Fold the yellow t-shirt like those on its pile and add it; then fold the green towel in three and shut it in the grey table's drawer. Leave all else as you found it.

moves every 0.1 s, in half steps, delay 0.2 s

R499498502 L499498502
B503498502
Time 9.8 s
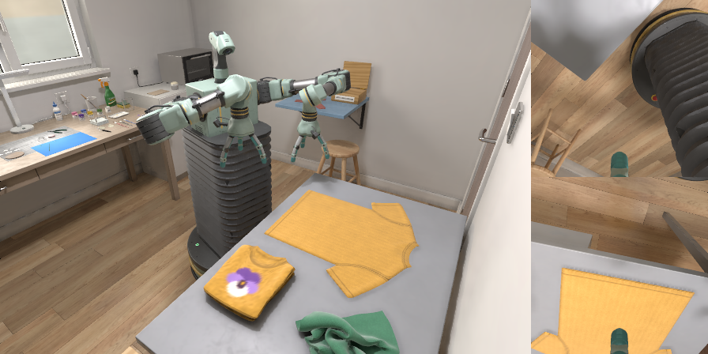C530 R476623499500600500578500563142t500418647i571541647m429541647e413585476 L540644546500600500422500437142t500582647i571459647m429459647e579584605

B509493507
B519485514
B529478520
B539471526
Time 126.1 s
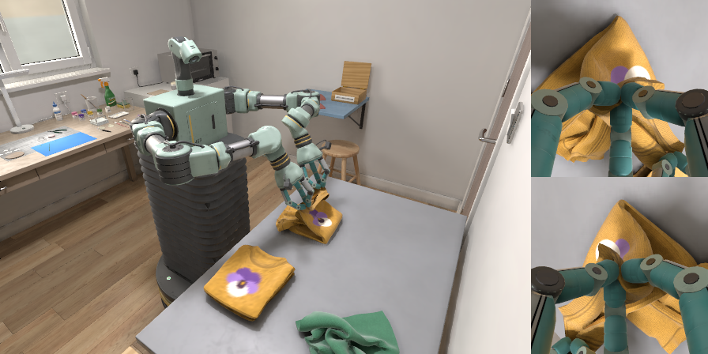C530 R528645456549586483428550548001t500491644i509505643m493499641e438593431 L544645484535586463576451458001t500509643i508497643m492497642e541598574

R485522509498500495500 L485524509495500496500
R480530511496500494500 L482532512493500495500
R479530513496500494500 L481530514494500493500
R479530513496500494500 L481532514
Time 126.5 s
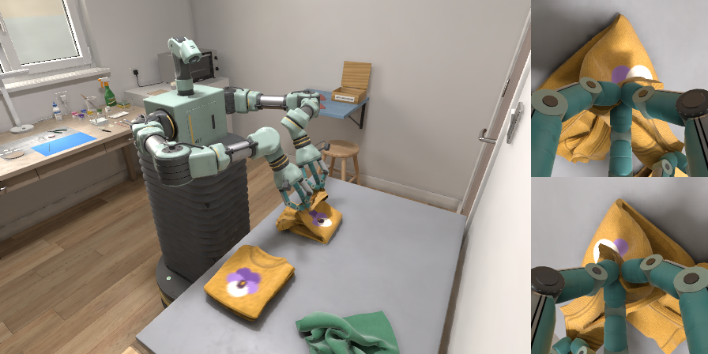C530 R527647456550585483429551547001t500491644i509505643m493499641e437595430 L543647485536585462576450458001t500509643i508497643m492497642e541599574

R480530511497502492500 L479532513496500494500
R480532511497502492500 L480532511493500495500
R480530511497500492500 L480532511493500495500
R479530513496500494500 L481532514493500495500e501514507
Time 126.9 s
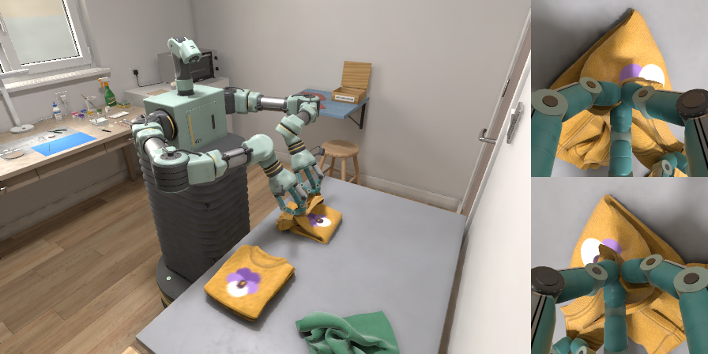C530 R524653458553583481431555546001t500491644i509505643m493499641e435599429 L540653487539583460574446460001t500509643i508497643m492497642e542603576

R479530513494500493500 L479532513494500493500e501504503
R478532512494500493500 L479532513494500493500
R478532510496500494500 L480532511493500495500e499514502
R480530511496502494500 L480532511495502496500e499498497
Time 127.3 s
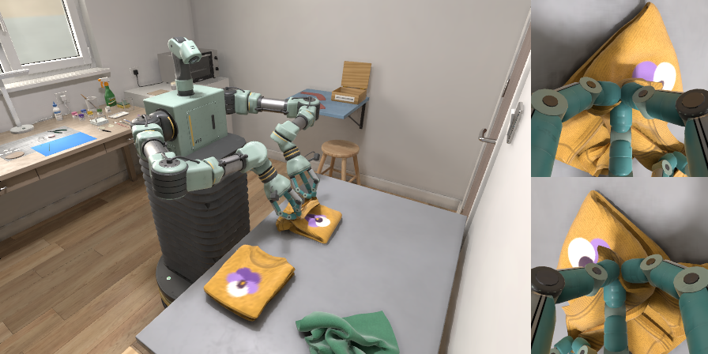C530 R521658460556580479433559545001t500491644i509505643m493499641e433603428 L537659489542580457572442462001t500509643i508497643m492497642e542606577

R483526510498502495500 L482528512495502496500e498474490
R487518510 L487520510e498468488
R494506504499500497500
hold
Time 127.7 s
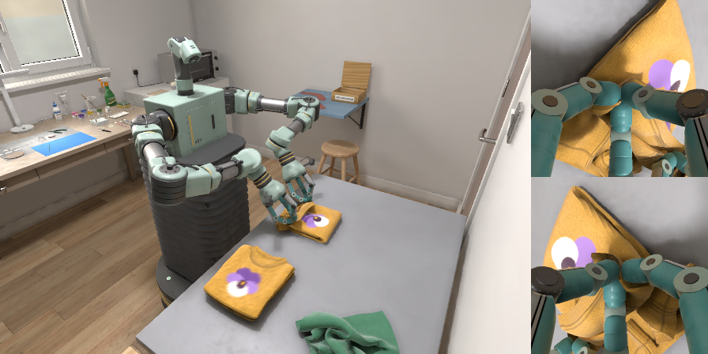C530 R518664461559577477436562544001t500491644i509505643m493499641e432607428 L534665490544577454570439463001t500509643i508497643m492497642e542606577

hold
hold
hold
hold
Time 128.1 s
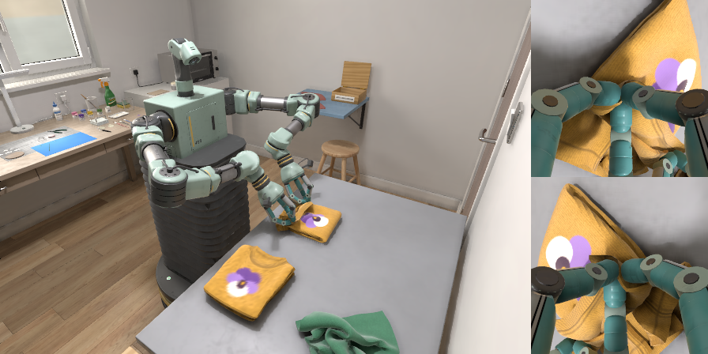C530 R517665462560577476436563544001t500491644i509505643m493499641e432608428 L533666491544577454570438464001t500509643i508497643m492497642e542603576

hold
L499498502
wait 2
R495498502t500517489i477487483m521492485 Lt500483490i478511484m522511484
R492496503t500507495i487493492m510498494 L498496506t500494496i489504493m511505493
R488496502t500490501i505503501m492508503 L497496507t500512501i508494501m492494501
R488494502t500481503i515509503m482514505 L494494510t500522503i519487504m481488504
R488494502t500479503i518510503m481516505 L494494510t500522503i521486504m479486504
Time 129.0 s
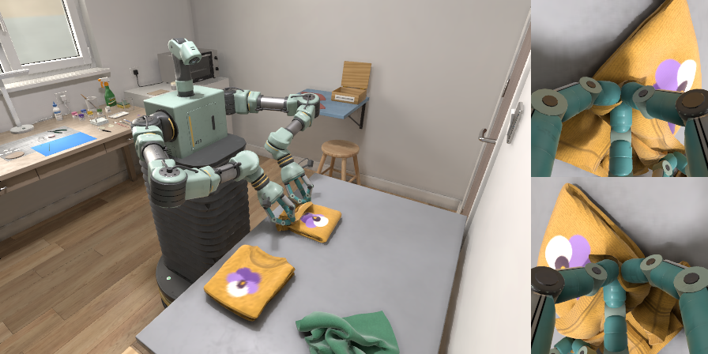C530 R516665462560577476436563544002t500491644i509505643m493499641e432608427 L533666491544577454570438463002t500510644i508497643m492497643e542603576

R488492502t500488502i513507503 L495492513t500512502i515490503m485490503
R488482502504500506500i505503501m495505501 L496484514502500505500i505497501m494496501
R489468500506500511500t500501500m499501500 L499472519505502513500m499500500
R489452500510500517500t500501500 L500458522507502518500
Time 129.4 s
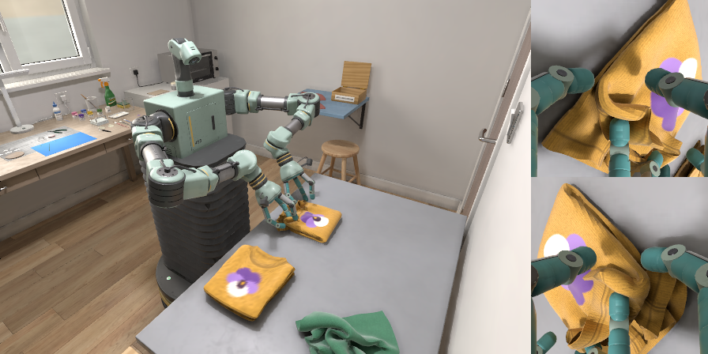C530 R515664462560577476436563544042t500470647i525514647m475514646e430608427 L532665493544577454570438464048t500532646i528484647m472484646e542602577

R489442500509498519500 L502448527509502519500
R491446501511498520500 L503446529509502519500m501500500
R494454500511498520500 L503450534509502519500
R499472502510500522500 L504460536507504520500
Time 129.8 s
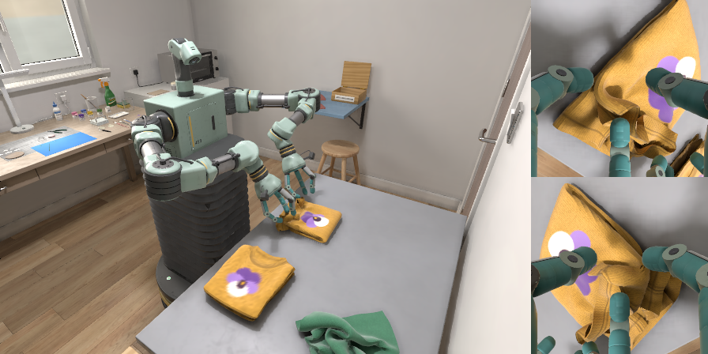C530 R513657462552583481430555547042t500471647i525515647m475515646e430602426 L532659496536583457575447460048t500532647i528484647m472484646e543598582

R503482503510500524500 L505470539503504519500
R508494508511498526500 L507476544500504520500
R513496510511498526500 L508478547499504519500
R519496512510498528500 L509478551499504519500
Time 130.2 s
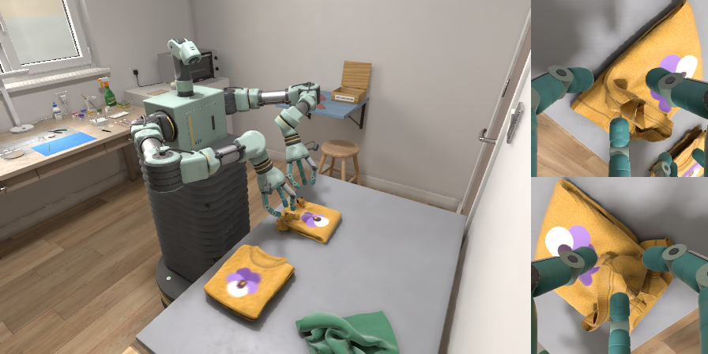C530 R512653462541590486424542550042t500471647i525515647m475515646e432597427 L533653502525588459579457457047t500532647i528484647m473484646e544594590

R524496515510500528500 L512480553499506519500
R528496516510500528500 L513482557499506519500
R533498518511498526500 L516484561499504519500
R537498520511498526500 L514486565499504519500e492506577
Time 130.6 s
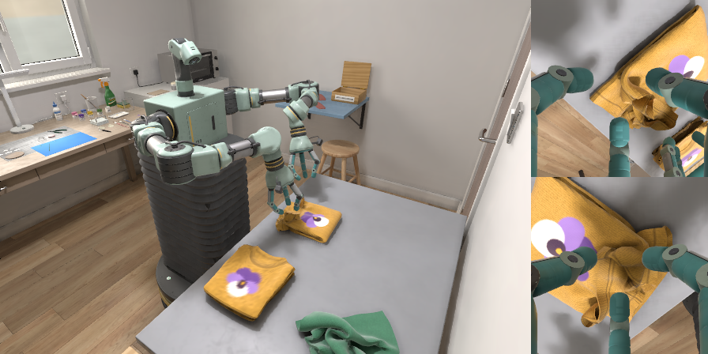C530 R516653464525596492418526551042t500471647i525515647m475515646e439594432 L535649511514590458583466455047t500532647i528484647m473484646e544595602

R542500524511498526500 L517488568499504519500e488504575
R546500526511500526500 L518488571499504519500
R549502527511500526500 L519490573499504519500
R554502527511500526500 L520492576499504519500
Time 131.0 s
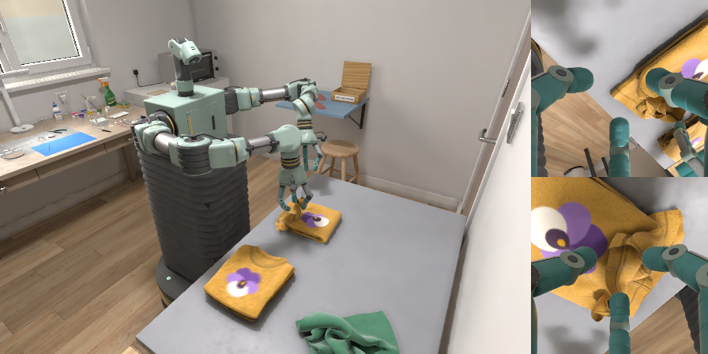C530 R522653468509600499415509551042t500471647i525515647m475515646e450592440 L537647522503590457585475453047t500532647i528484647m473484646e543596616

R553502529509498525500 L521494574499504519500
R539500521506498518500 L514496554
L505496528500502506500
R502496501 L498496506
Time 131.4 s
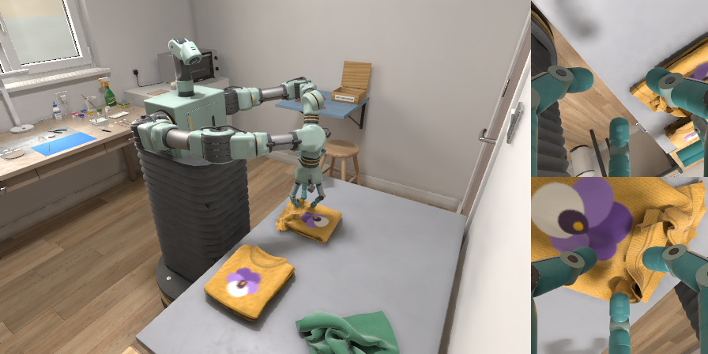C530 R531654473493600505414491551042t500471647i525515647m475515646e463592454 L541647535492589456586484452047t500532647i528484647m473484646e539598629

hold
hold
hold
hold
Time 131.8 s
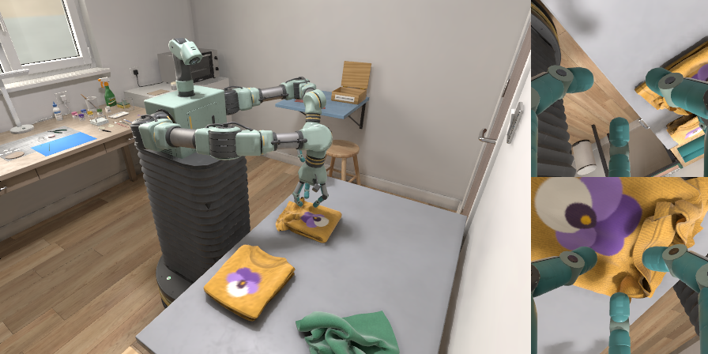C530 R532654473491599506414489550042t500471647i525515647m475515646e467592459 L541646537490589456586485451047t500532647i528484647m473484646e538598633

R497508501
R498520499
R496532498502500501500
R496534498
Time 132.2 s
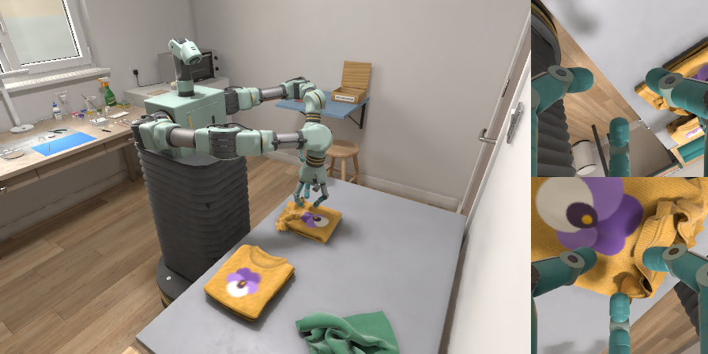C530 R533654474491599505414490550042t500471647i525515647m475515646e467592459 L541647537490589456586485451047t500532647i528484647m473484646e538598633

R498532499
R498532499
R498532499
R496532498502502501500
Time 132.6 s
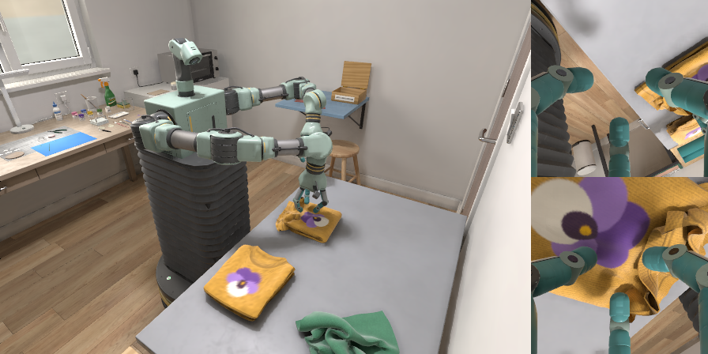C530 R533661473491599506414489550042t500471647i525515647m475515646e468596460 L541647537490589456586485451047t500532647i528484647m473484646e538598633

R498532499
R498532499502500501500
R498532499
R496530498
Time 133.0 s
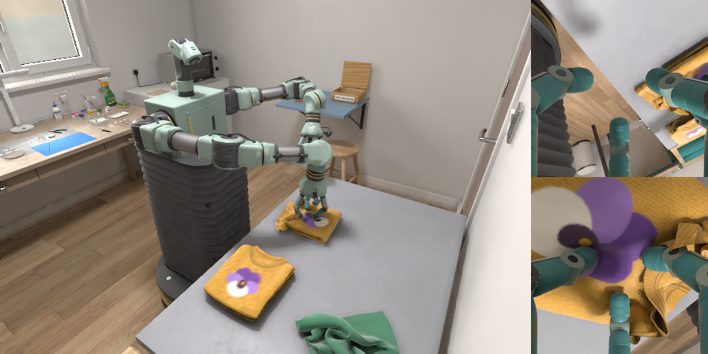C530 R533667473490599507415488551042t500471647i525515647m475515646e469600460 L541646537490589456586485451047t500532647i528484647m473484646e538598633

R496522500
R496510500500500500500
hold
hold
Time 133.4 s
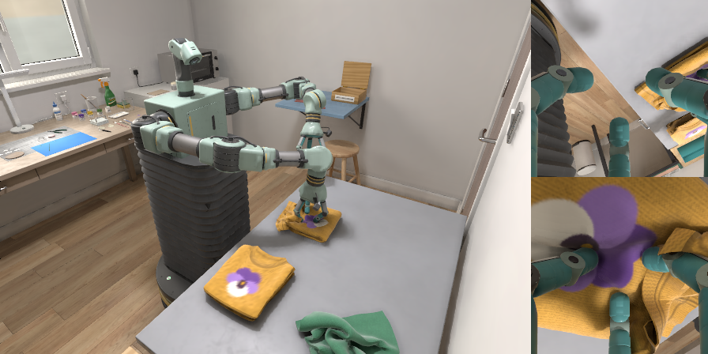C530 R533671473490599507414488550041t500472646i525515646m475515646e469603461 L541646537490589456586485451047t500532647i528484647m473484646e538598633

R487506505498500499500t500498501
R476506511497500497500t500493501i505502500m496502501
R467506517496500494500t500485501i511506500m489506501
R464506519496500494500t500491501i507504501m493504501
R464506519t500486500i513508500m487508500
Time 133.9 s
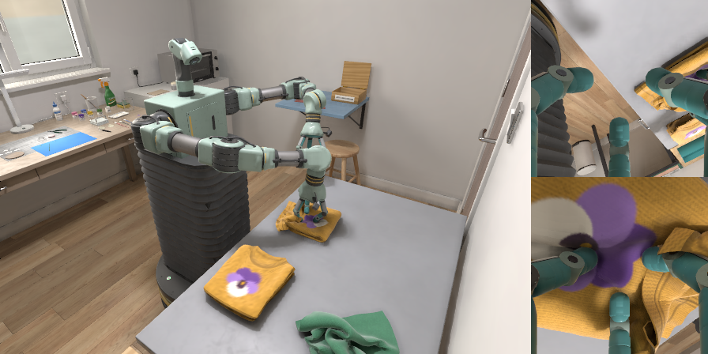C530 R533671473492599506414490551043t500470646i525514646m475514646e468602459 L541647537490589456586485451047t500532647i528484647m473484646e538598632

R466506518498500499500t500491500
R466506518500500500500t500484499i518512499m483510499
R466504518500500500500t500490499i514509500m488508499
R464504518500500500500t500485499i519512499m483511498
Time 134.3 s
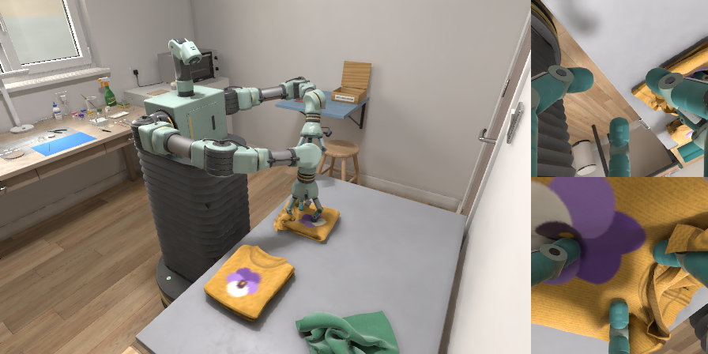C530 R528671476496600503414495551068t500455646i535519646m464520646e464602453 L541646537490589456586485451047t500532647i528484647m473484646e538598632

R468504515500500500500i515510499m487508499
R476504511500500500500t500484499i520513498m482511498
Rt500480497i523515495m478513496
Rt500472495i528517493m473516494
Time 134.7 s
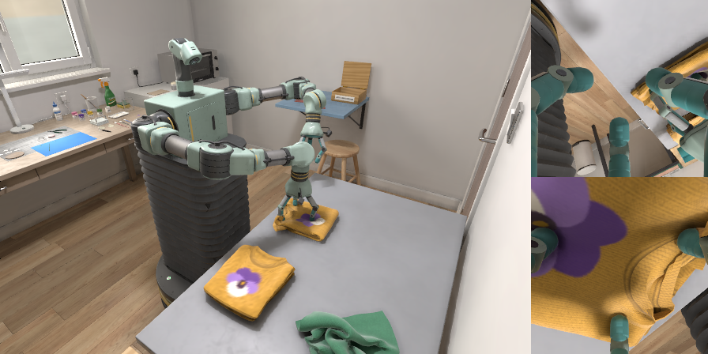C530 R523671479497600502414496551106t500438645i552530645m447531645e461602450 L541647537490589456586485451047t500532647i528484647m473484646e538598633

R496500498t500479497i513507499m486508499
Rt500493500i498498504m501499503
Ri490493506m509495505
Rt500506503m508495504
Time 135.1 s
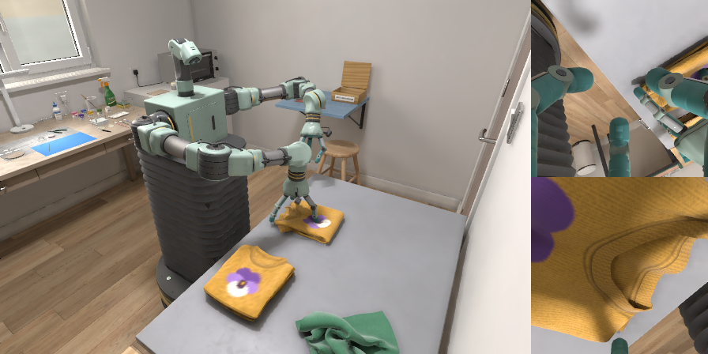C530 R522671480497600502414496551142t500410642i581548640m419547641e460602449 L541646537490589456586485451047t500532647i528484647m473484646e538598633

Rt500508504
Rt500509505
R496496500t500509505
R497486501t500509504
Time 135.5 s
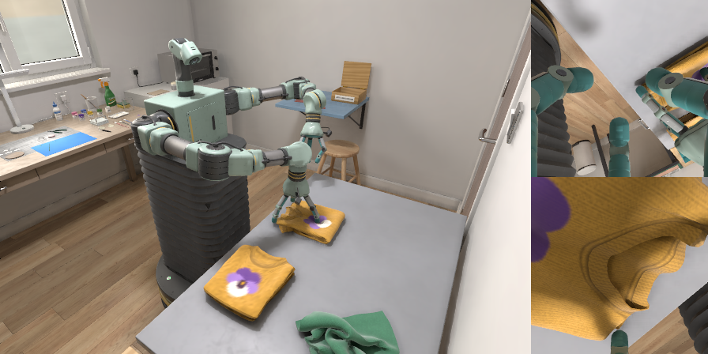C530 R522671480497600502414496551142t500412643i572541646m428541646e460602449 L541647537490589456586485451047t500532647i528484647m473484646e538598633

R498472499
R498462499t500507502
R501454498
R501452498t500499499
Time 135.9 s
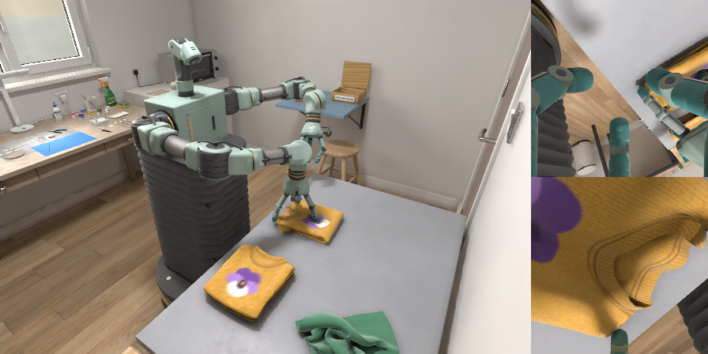C530 R522670480497600502414496551142t500418647i572541646m429541646e460601449 L541646537490589456586485451047t500532647i528484647m473484646e538598633

R501452498t500496498
R501454498
R499456497
R499468497t500499500
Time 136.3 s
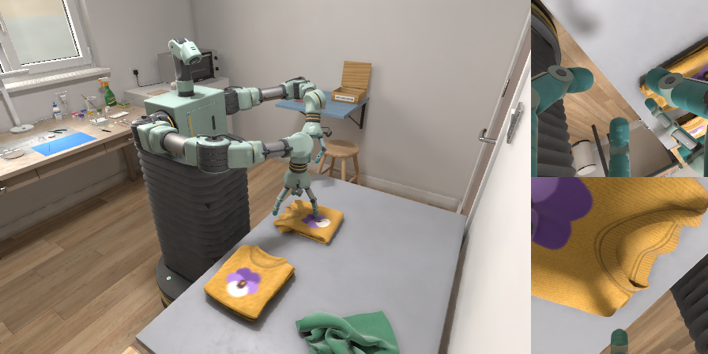C530 R522662479496600502414496551142t500421647i572541646m429541646e460596449 L541646537490589456586485451047t500532647i528484647m473484646e538598633

R498482499
hold
hold
hold
